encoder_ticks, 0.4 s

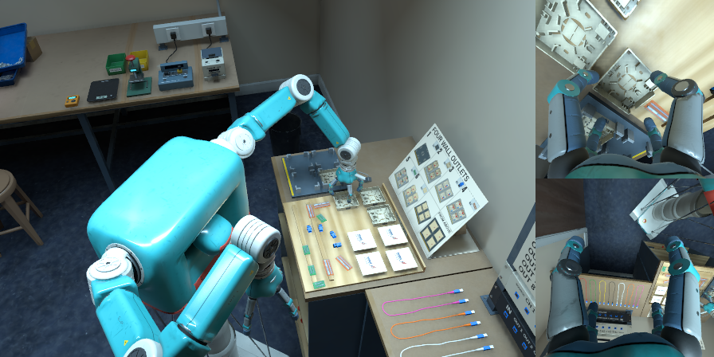R joints 96 53 -49 103 113 -115 -11, 382 -172 1314, 0 0 -100, 0 100 0, 126, tips 0 -73 123, 72 0 123, 0 72 123, -72 0 123. L joints 40 95 -87 92 -79 42 -53, 286 613 885, -1 0 -100, 59 -81 -1, 90, tips 0 52 123, 52 0 123, 0 -52 123, -52 0 123. Torso joints 567. Base. Camera 682 -598 2170, -38 62 -69, 88 47 -7
3140,2649,1489,3220,3333,745,1918,126,0,-73,123,72,0,123,0,72,123,-72,0,123,2505,3134,1054,3092,1144,2526,1444,90,0,52,123,52,0,123,0,-52,123,-52,0,123,567,0,0,2048

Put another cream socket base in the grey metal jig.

3140,2649,1489,3219,3333,744,1918,126,0,-73,123,72,0,123,0,72,123,-72,0,123,2496,3102,1049,3078,1115,2503,1485,91,0,52,123,52,0,123,0,-52,123,-52,0,123,567,0,0,2048
